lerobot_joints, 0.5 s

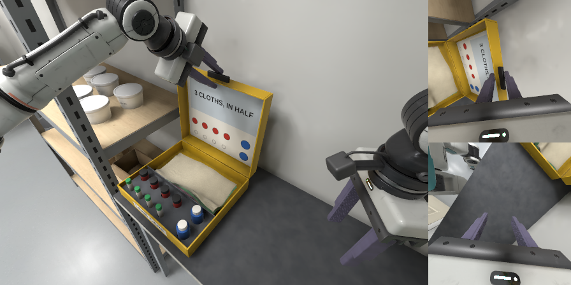R joints 95 60 -89 131 -85 92 -14, 338 -223 171, 0 0 -100, 100 -8 0, 69. L joints 83 26 -63 83 65 -66 -71, 672 30 325, 62 -45 -65, 53 -38 76, 29. Torso joints 376. Base. Head 3 41. Camera 154 4 553, 75 4 -66, 5 -100 0
{"right_j1.pos": 94.8, "right_j2.pos": 60.0, "right_j3.pos": -88.8, "right_j4.pos": 130.9, "right_j5.pos": -84.6, "right_j6.pos": 92.4, "right_j7.pos": -14.5, "right_grip.pos": 54, "left_j1.pos": 83.4, "left_j2.pos": 25.5, "left_j3.pos": -62.6, "left_j4.pos": 83.5, "left_j5.pos": 65.2, "left_j6.pos": -66.4, "left_j7.pos": -71.3, "left_grip.pos": 23, "t1.pos": 375.9, "forward.pos": 0.0, "left.pos": 0.0, "turn_left.pos": 0.0, "pan.pos": 2.9, "tilt.pos": 41.3}

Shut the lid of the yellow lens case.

{"right_j1.pos": 94.8, "right_j2.pos": 60.0, "right_j3.pos": -88.8, "right_j4.pos": 130.7, "right_j5.pos": -84.6, "right_j6.pos": 92.4, "right_j7.pos": -14.6, "right_grip.pos": 54, "left_j1.pos": 79.1, "left_j2.pos": 34.1, "left_j3.pos": -61.4, "left_j4.pos": 96.6, "left_j5.pos": 63.7, "left_j6.pos": -65.9, "left_j7.pos": -66.8, "left_grip.pos": 29, "t1.pos": 375.7, "forward.pos": 0.0, "left.pos": 0.0, "turn_left.pos": 0.0, "pan.pos": 2.9, "tilt.pos": 41.3}
